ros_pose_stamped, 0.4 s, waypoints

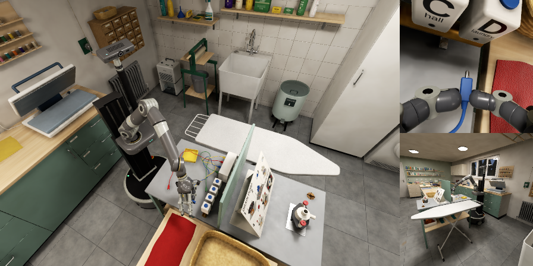R 778 -41 957, 53 -17 -83, 35 -85 39, 8, tips 0 -18 157, 30 104 173, 0 13 160, -30 94 176. Base. Camera 1153 -302 2134, -47 46 -75, 73 68 -4
pose: {position: {x: 0.7778, y: -0.0411, z: 0.9573}, orientation: {x: 0.930, y: 0.227, z: 0.249, w: 0.150}}
gripper: {position: 0.0078}
thumb: {thumb_x: 0.0000, thumb_y: -0.0178, thumb_z: 0.1571}
index: {index_x: 0.0303, index_y: 0.1042, index_z: 0.1727}
middle: {middle_x: 0.0000, middle_y: 0.0133, middle_z: 0.1602}
ring: {ring_x: -0.0303, ring_y: 0.0942, ring_z: 0.1762}
base: {forward: 0.0000, left: 0.0000, turn_left: 0.000}

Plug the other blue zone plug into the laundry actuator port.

pose: {position: {x: 0.8003, y: -0.0411, z: 0.9552}, orientation: {x: 0.918, y: 0.265, z: 0.257, w: 0.145}}
gripper: {position: 0.0000}
thumb: {thumb_x: 0.0000, thumb_y: -0.0056, thumb_z: 0.1506}
index: {index_x: 0.0303, index_y: 0.1080, index_z: 0.1701}
middle: {middle_x: 0.0000, middle_y: -0.0087, middle_z: 0.1462}
ring: {ring_x: -0.0303, ring_y: 0.0948, ring_z: 0.1756}
base: {forward: 0.0001, left: 0.0000, turn_left: 0.000}
